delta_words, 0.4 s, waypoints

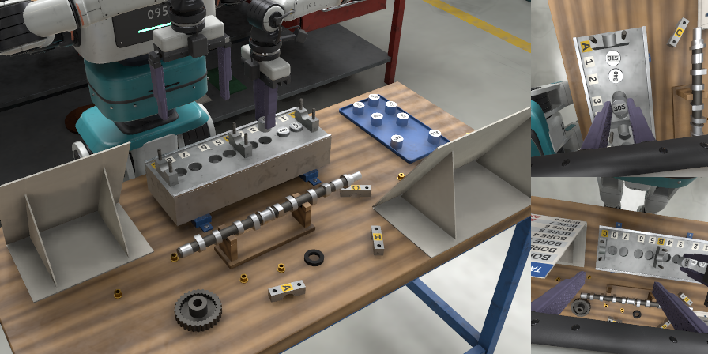R -143 701 1122, 0 100 0, 84 0 54, 128. L 0 834 1263, 0 100 0, 55 0 -84, 29. Base. Camera 995, 0 62 78, 100 0 0

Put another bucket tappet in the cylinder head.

R right 0 tipaway 0 L down 28 cw 1 close 29 B500500500
